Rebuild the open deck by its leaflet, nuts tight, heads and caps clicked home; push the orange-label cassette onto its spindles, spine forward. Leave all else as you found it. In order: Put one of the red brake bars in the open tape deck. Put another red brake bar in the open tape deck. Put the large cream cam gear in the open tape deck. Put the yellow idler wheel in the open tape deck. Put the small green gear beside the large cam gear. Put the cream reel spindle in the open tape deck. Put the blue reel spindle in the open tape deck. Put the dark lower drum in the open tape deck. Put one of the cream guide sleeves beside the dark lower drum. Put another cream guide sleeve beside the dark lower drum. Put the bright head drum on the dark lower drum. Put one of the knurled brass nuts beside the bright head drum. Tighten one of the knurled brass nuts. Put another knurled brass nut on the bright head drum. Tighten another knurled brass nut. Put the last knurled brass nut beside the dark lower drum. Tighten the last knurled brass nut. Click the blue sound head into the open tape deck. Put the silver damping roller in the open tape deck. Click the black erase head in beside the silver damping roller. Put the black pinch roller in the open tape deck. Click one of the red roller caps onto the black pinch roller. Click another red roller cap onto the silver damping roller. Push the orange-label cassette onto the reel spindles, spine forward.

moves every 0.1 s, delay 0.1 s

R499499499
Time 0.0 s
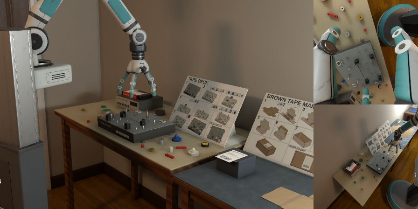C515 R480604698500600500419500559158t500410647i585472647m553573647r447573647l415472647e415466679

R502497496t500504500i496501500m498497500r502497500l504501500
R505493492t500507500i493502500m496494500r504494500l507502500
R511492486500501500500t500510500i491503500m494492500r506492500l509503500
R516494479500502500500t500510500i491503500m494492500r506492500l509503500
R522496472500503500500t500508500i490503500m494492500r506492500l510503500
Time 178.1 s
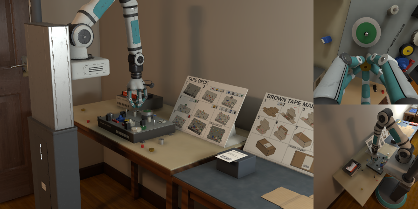C515 R473641771500600500401500485020t500482646i516495647m510514647r489515646l483495647e456479756

hold
hold
hold
R500500499
R501501499
R501502498
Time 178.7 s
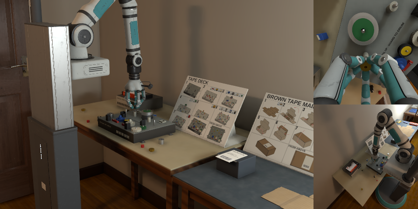C515 R471642770500600500401500483020t500482646i516495647m510514647r489515646l483495647e456480756

R500504498
R499505499
R500504499
R500504499
R500505499
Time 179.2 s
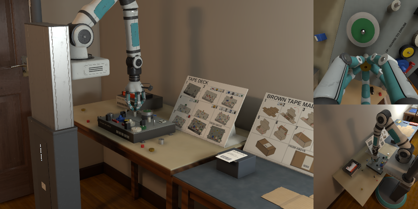C515 R471644770500600500401500483020t500482646i516495647m510514647r489515646l483495647e458482757

R500505499
R500505499
R499504499
R500499499
hold
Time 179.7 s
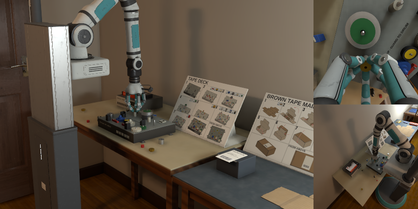C515 R471646769500600500401500483020t500482646i516495646m510514646r489515646l483495647e459483759

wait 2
Rt500509496i485503493m491489493l515504492
hold
R499500499501503500500
R499500499501521500500
R500500499500541500500
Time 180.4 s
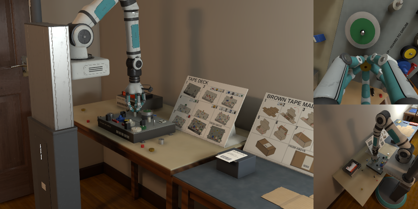C515 R471646770500600500401500485020t500482646i516494647m511514647r489515646l483494647e459483758

R500500499500550500500
R499500499500551500500
R500500499500551500500
R500500499500551500500
R500500499500552500500
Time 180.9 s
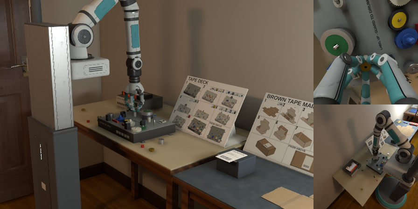C515 R471646769500600500425500566020t500482646i516494647m511514647r489515646l483495647e459483758

R500500499500552500500
R500500499500551500500
R500500499500551500500
R500500499500551500500i485504491m489489492r506490494l515503492
R500500499500552500500
